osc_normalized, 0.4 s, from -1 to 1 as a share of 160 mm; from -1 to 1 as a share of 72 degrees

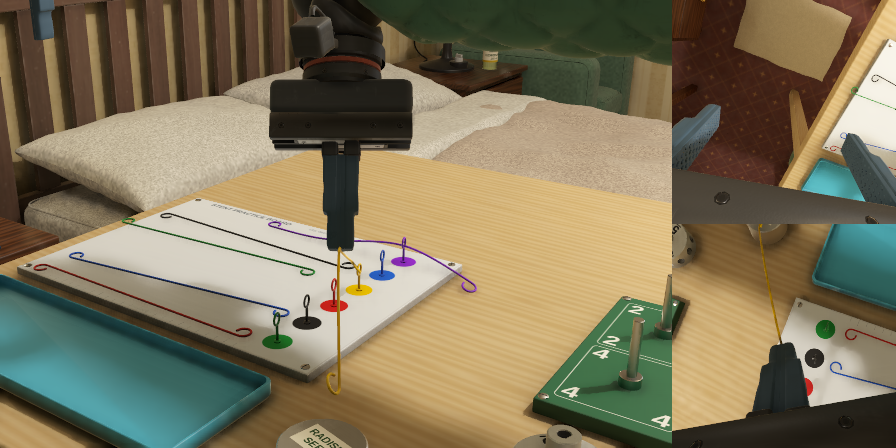R 663 39 89, -44 -19 -88, -39 92 -1, 0. L 781 494 214, 0 0 -100, 0 -100 0, 110. Camera 108 -215 329, 85 39 -35, 42 -91 0

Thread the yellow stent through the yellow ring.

[0.012, 0.203, 0.005, 0.007, -0.004, -0.501, 1.00, 0.000, -0.001, 0.000, 0.000, 0.000, 0.000, -1.00]
